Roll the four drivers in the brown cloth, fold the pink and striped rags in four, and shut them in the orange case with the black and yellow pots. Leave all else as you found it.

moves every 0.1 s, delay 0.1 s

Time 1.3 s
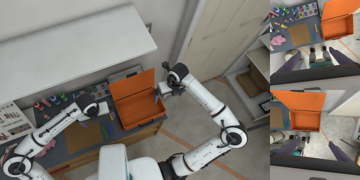C567 R543720329500600500595500531128e592667274 L457721298500600500595500531128e401667250

hold
B500500498
B500500491
B500500482
B500500473
R501500500 L501500500 B500500465
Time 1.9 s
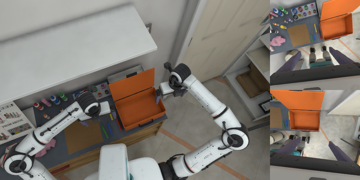C567 R546720328500600500596500528128e593667271 L459721299500600500596500528128e402667252

B500500457
R501500499 B500500450
B500500443
L501500500 B500500437
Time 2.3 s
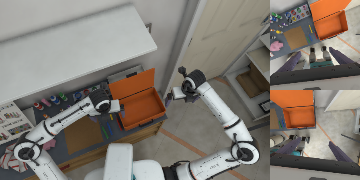C567 R561720320500600500599500516128e600667258 L470721303500600500599500516128e408667263

B500500432
R501500500 B500500427
B500500423
B500500421
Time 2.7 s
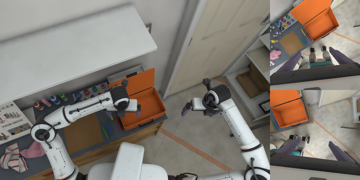C567 R581720304500600500600500496128e607667236 L489721306500600500600500496128e420667280

B500500419
B500500418
B500500418
B500500420
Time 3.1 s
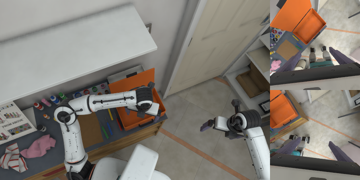C567 R601720280500600500596500471128e610668207 L512721304500600500596500471128e439667296

B500500422
B500500425
B500500429
B500500434
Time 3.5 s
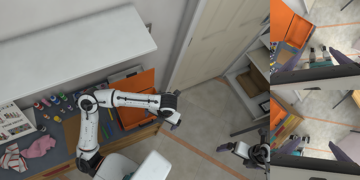C567 R614720253500600500586500449128e605668180 L533721297500600500586500450128e460667306

B500500439
B500500446
B500500453
B500500460
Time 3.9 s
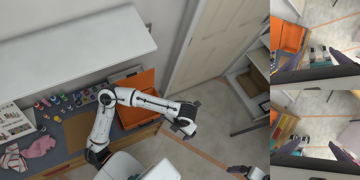C567 R620720229500600500575500434128e597668159 L549721288500600500575500434128e478667311

R499500501 B500500468
B500500477
R500500501 L499500501 B500500486
R500500502 B499500494
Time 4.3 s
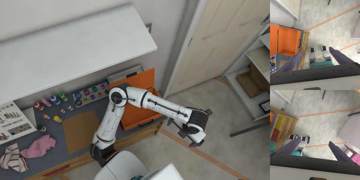C567 R620720217500600500568500427128e591667149 L556721282500600500568500427128e488667312

B492500499
B478500501
B462500501
B450500500
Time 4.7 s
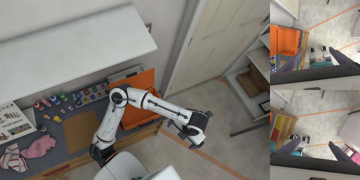C567 R618721214499600499568500426128e588667146 L554721280500600499568500426128e486667309

B444500500
B443500500
B448500500
B457500500
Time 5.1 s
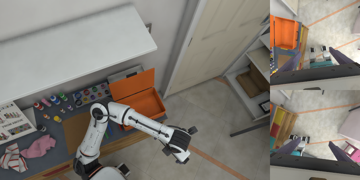C567 R600720198500600500568500426128e570667131 L536721263500600500568500426128e469667294

B470500500
R502501501 L502501502 B485500500
hold
hold
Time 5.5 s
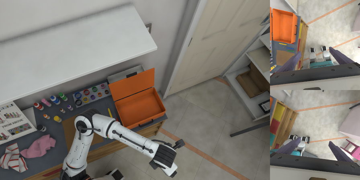C567 R589720188500600500568500426128e560667121 L525721253500600500568500426128e458667284

hold
hold
hold
hold
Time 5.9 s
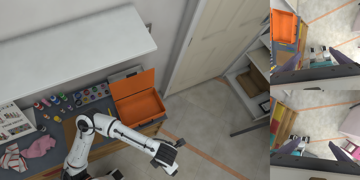C567 R590720188500600500568500426128e560667121 L526721254500600500568500426128e459667285

hold
hold
R499500500501501500500
R498500502502502501500
R497500504504504502500
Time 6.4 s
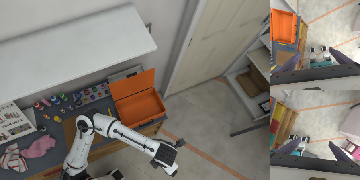C567 R590720188500600500567500426128e560667121 L526721254500600500568500426128e459667284

R495500506507506503500e497502492
R493500507510508505500e494502488
R492499509512510506500e494504486
R491497512513512508500e495505485
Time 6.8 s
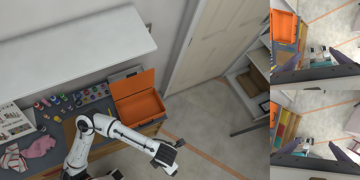C567 R588720191495599510560511421128e559668117 L526721254500600500568500426128e459667284

R489495514515513510500e495507483
R488491517517515511500e494509480
R488487519519518514500e493511479
R488483521521519517500e493513478
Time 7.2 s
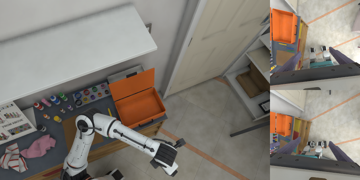C567 R583718197486593534540536416128e557671110 L526721254500600500568500426128e459667284

R489478522522520520500e494516477
R490471522523521524500e495519477
R492465521524521528500e495521477
R496459520524521531500e496524478
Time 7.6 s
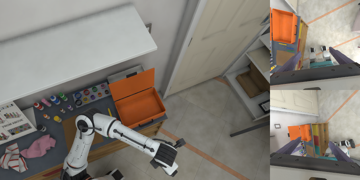C567 R578708206476571567499568427128e554678100 L526721254500600500568500426128e459667284

R501454517525520536500e498526480
R505452512525519540500e499529481
R511451507524517544500e501531483
R516453503523514548500e504532487
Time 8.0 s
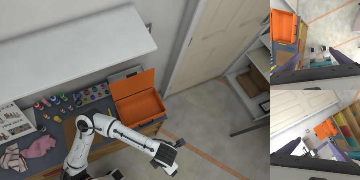C567 R578689213475527593441572463128e553689091 L526721254500600500568500426128e459667284

R522458500522511552500
R527466498521507556500
R530477499519503558500e512533497
R530490503516500560500e514532501
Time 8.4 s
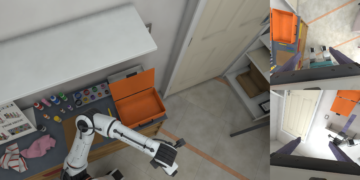C567 R587671214490481598401512492128e555702087 L526721254500600500568500426128e459667284

R527503509512497562500e516531505
R520517517509493563500e517526508
R512530526505491563500e521522513
R507543533500490564500e522519517
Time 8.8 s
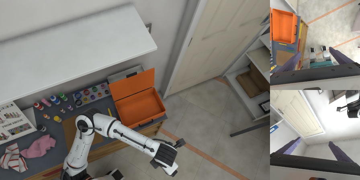C567 R598671218513465593432429483128e562715088 L526721254500600500568500426128e459667284

R503552536496491565500e523515520
R498562537491493564500e524511523
R491565534486495561500e523505525 Le500498501
R480567529482496557500e522499527 Le500501501
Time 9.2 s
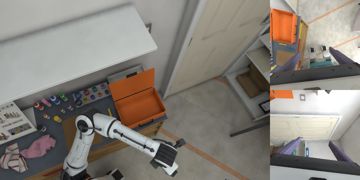C567 R599693233523491597523404486128e572722097 L526721254500600500568500426128e459666284

R467567522478497553500e521495528 Le500503500
R456566513474498548500e518492529
R448560501470499543500e517489529
R445553489467501539500e515485529
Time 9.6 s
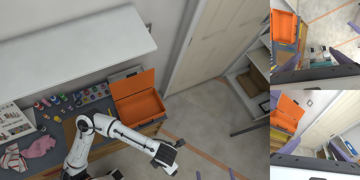C567 R586722243507537593585450513128e580720109 L526721254500600500568500426128e459667285

R449545479466504534500e511479527
R460533472466509527500e508476523
R476521470469514520500e505476521
R489512471473518514500e502477515
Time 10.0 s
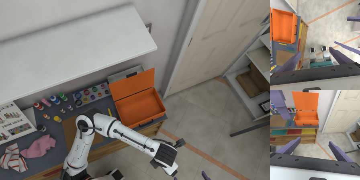C567 R565741235483575564598507517128e585712120 L526721254500600500568500426128e459667285

R497506473476520509500e500477513
R501502474479520506500e497476511
R503500475481520503500e496477508
R504498475482520502500e495478507
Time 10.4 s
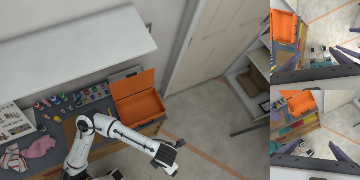C567 R562745223485591538596523482128e585702126 L526721254500600500568500426128e459667285

R505496475484520501500e494479506
R505494477486518499500e494481504
R504493479488517498500e494483504
R504493481489515498500e494485503
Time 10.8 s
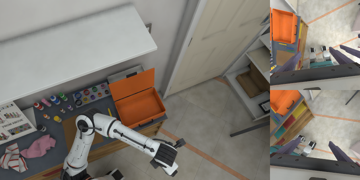C567 R564743212492598518585516451128e582693128 L526721254500600500568500426128e459667285

R504493483491513498500e494487503
R504494486492512498500e495489502
R502495488494510498500e496491502
R501496491495507499500e497493501
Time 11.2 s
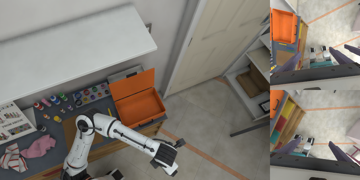C567 R566740205498600505573505432128e580688129 L526721254500600500568500426128e459667285

R501497494497504499500
R501498497498502499500
R501499498499501500500
hold
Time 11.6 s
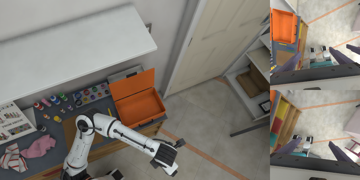C567 R567739202500600500568500426128e579685129 L526721254500600500568500426128e459667285

hold
hold
hold
B500500505
B500500513
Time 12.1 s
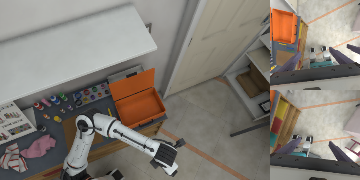C567 R567739202500600500567500426128e579685129 L526721254500600500568500427128e459667285

B500500521
R499500501 B500500529
B500500537
R500500501 L499500501 B500500545
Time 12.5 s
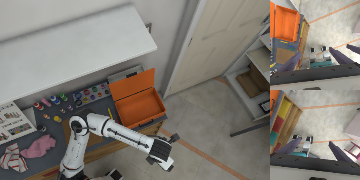C567 R565739209500600500573500431128e582685136 L521721258500600500573500432128e453667284

R500500501 B500500551
B500500558
B500500563
B500500569
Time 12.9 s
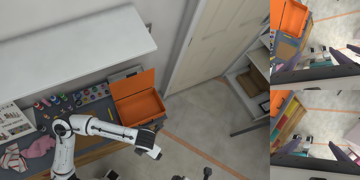C567 R560739225500600500583500444128e588685155 L508721267500600500583500444128e438667282

R500500501 B500500573
B500500576
B500500579
B500500581
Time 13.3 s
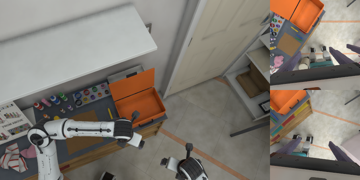C567 R548739246500600499593500464128e591685183 L489721275500600500593500464128e417667274

B500500582
B500500582
B500500582
B500500580
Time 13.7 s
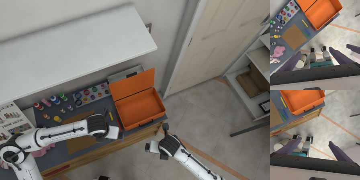C567 R530739265500600499599500488128e588685214 L465721278500600500599500489128e397667259

B500500578
B500500574
B500500570
B500500566
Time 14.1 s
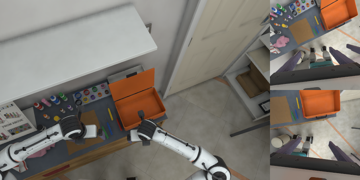C567 R510739279500600499599500511128e577685243 L444721276500600500599500512128e381667242

R500500499 B500500560
B500500554
B500500547
B500500540
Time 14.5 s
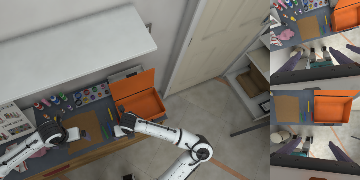C567 R493739285500600500596500529128e565685263 L428721271500600500596500529128e372667225

R501500500 B500500532
L501500500 B500500524
B500500516
R501500500 B500500508
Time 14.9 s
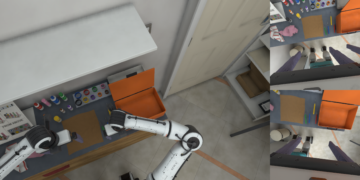C567 R484739287500600500593500537128e556685273 L420721268500600500593500538128e368667216

B506500502
B520500499
B536500499
B545500500
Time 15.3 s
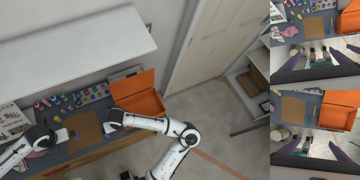C567 R481738292500600500592500538128e554685277 L418720271500600501592500538128e367667218

B546500500
B538500500
B523500500
hold
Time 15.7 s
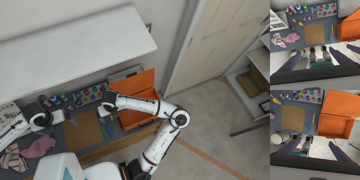C567 R474739310500600499593500538128e547686294 L411721290500600500592500538128e360667235

hold
hold
L500500501
hold
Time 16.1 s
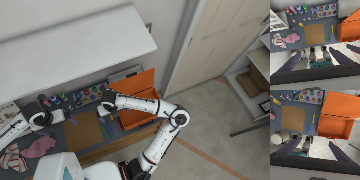C567 R474739309500600500592500538128e546685296 L411721289500600500592500538128e359667237

hold
hold
hold
hold
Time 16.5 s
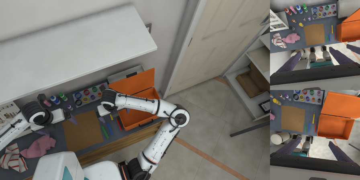C567 R474739310500600500592500538128e546685296 L411721289500600500592500538128e359667237

R498504499 L496504499500504500497
R495509499500499500500 L491509498500508500491
R492515498 L485513497500512500500
R491518498500499500500 L481516497500514500494
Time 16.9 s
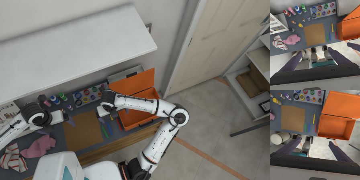C567 R473741309500600500592500539128e546686297 L408723289500600500595500531119e357668237

R491519497500499500500 L481517496500516500500
R490519498500499500500 L481517495500516500494
R490519498500499500500 L481517495500516500500
R491519498500499500500 L481517496500516500494e483512494
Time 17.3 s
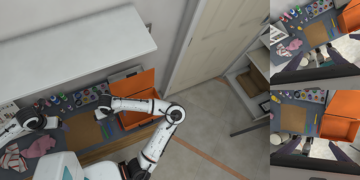C567 R468750308500600500592500540128e543687299 L400731287500600500600500508107e348674235

R491519497500498500500 L481517496500516500500e484511493
R490519497 L481517496500516500494
R490519498500499501500 L481518496500516500500
R490518498500499501500e492501505 L481518496500515501494
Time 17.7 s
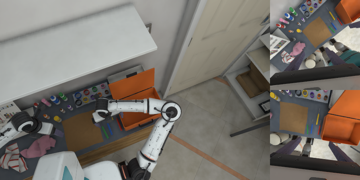C567 R464758307501600500591500542128e539688302 L392739285501600500599499483095e340680232

R491518498500499500500e491500505 L481517496500515501500
R491519497500499500500e490502506 L481517495500516500494
R490519497500499500500 L481517496499516500500
R490519498500499500500 L481517496500516500494
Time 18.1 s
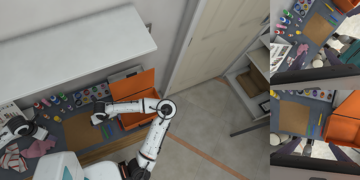C567 R460766306500600499590500543128e535689305 L383746283501600500592500460083e333687228

R490519498501498501500 L481517496500516500500
R491519497 L481517496500516501494
R491518498500499500500 L481517496500515501500
R490519498500499500500 L481517495500515500494
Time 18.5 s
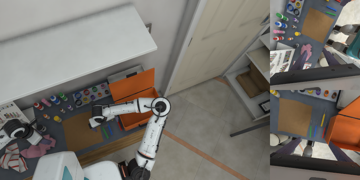C567 R456775305500600500589500545128e530691308 L375754281500600500579500439071e328693224

R490519498500499500500 L480517496500516500500e490512487
R491519497500499500500 L481517496500516500494e492510488
R491518498500499500500 L482518496500516500500
R490519498500498501500 L481517496500516500494
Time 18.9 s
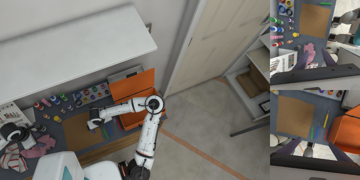C567 R452783303501600500589500547128e524694311 L367761279501600500563500422059e324699219

R490519498e486505505 L480517496500516501500
R491518498500499500500 L482517496500515501497
R493514498 L486513496500512500500
R495510498 L490509498500508500500
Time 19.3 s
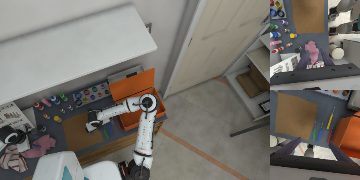C567 R448791303500600500588500548128e518696314 L359769277500600500543500410050e320704214

R497505500 L495504499500504500500
hold
hold
hold
R500505500500499500487
